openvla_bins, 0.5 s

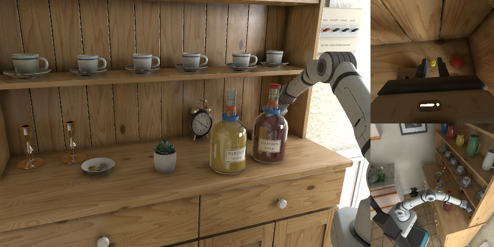R 394 -6 1528, -23 54 81, 94 -10 34, 26. Base. Camera 521, 1 -95 -31

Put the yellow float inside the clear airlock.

127 134 134 128 128 128 61 128 128 128
